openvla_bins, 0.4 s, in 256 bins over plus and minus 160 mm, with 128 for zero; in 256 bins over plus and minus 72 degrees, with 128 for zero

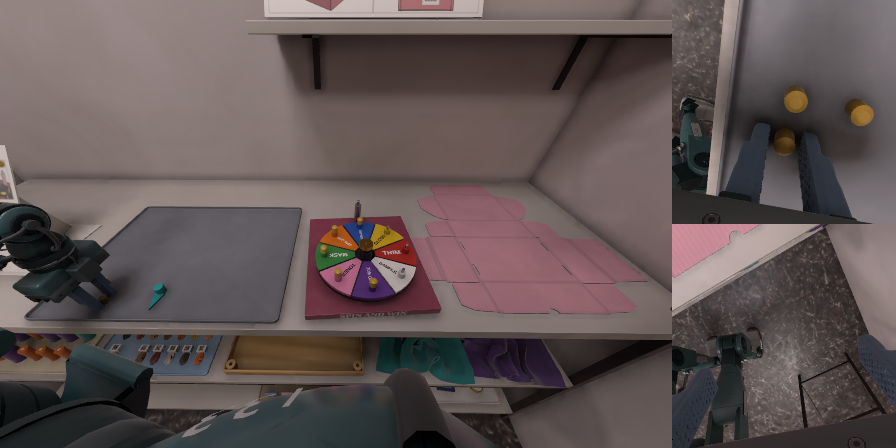R 471 112 248, 0 77 64, 96 17 -21, 110. L -501 157 479, 0 76 64, 3 -64 76, 24. Base. Head 16 40. Camera 1297, 0 -77 -64

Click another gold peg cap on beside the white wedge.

128 128 128 128 128 128 255 128 128 128 128 128 128 0 128 128 128 128 128
